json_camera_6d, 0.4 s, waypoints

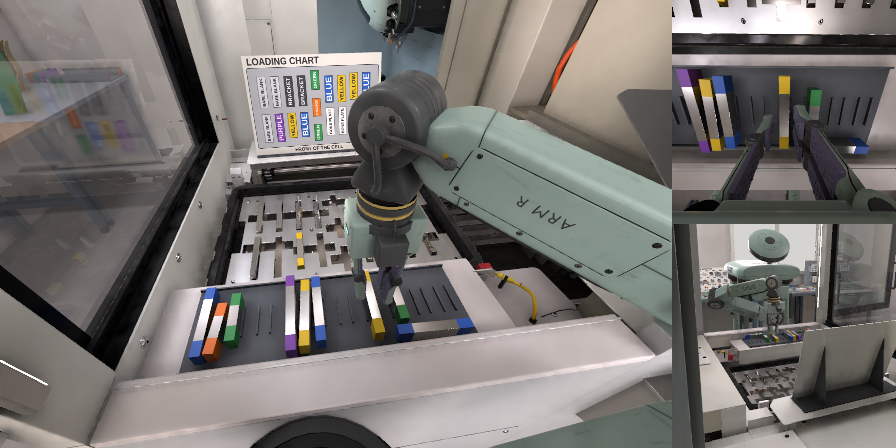R 55 92 399, 0 75 66, 99 -9 10, 24. Base. Head -8 41. Camera 542, 0 -75 -66
{"arm": {"position": [0.055, 0.092, 0.399], "rotation": [-0.135, -0.654, 0.744, 0.991, -0.091, 0.100], "gripper": 0.024}, "base": [0.000, 0.000, 0.000], "head": [-0.137, 0.718]}

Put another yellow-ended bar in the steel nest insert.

{"arm": {"position": [0.055, 0.109, 0.414], "rotation": [-0.135, -0.653, 0.745, 0.991, -0.090, 0.100], "gripper": 0.024}, "base": [0.000, 0.000, 0.000], "head": [-0.136, 0.718]}
